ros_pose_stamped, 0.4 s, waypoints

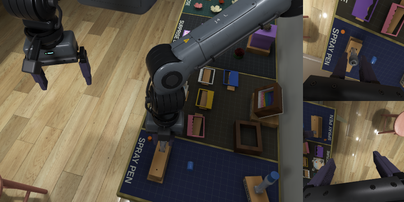R 459 41 303, 1 3 -100, 40 -91 -2, 94. L 446 285 103, -1 0 -100, -19 98 1, 31. Base. Camera 780 341 752, -57 -16 -81, -27 96 0
right_pose: {position: {x: 0.4594, y: 0.0412, z: 0.3029}, orientation: {x: -0.978, y: -0.206, z: -0.008, w: 0.012}}
right_gripper: {position: 0.0940}
left_pose: {position: {x: 0.4457, y: 0.2849, z: 0.1033}, orientation: {x: 0.096, y: -0.995, z: -0.003, w: 0.004}}
left_gripper: {position: 0.0312}
base: {forward: 0.0000, left: 0.0000, turn_left: 0.000}

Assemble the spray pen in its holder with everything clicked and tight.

right_pose: {position: {x: 0.4594, y: 0.0411, z: 0.3030}, orientation: {x: -0.978, y: -0.206, z: -0.008, w: 0.012}}
left_pose: {position: {x: 0.4458, y: 0.2851, z: 0.1037}, orientation: {x: 0.139, y: -0.990, z: -0.002, w: 0.005}}
left_gripper: {position: 0.0002}
base: {forward: -0.0002, left: -0.0001, turn_left: 0.000}
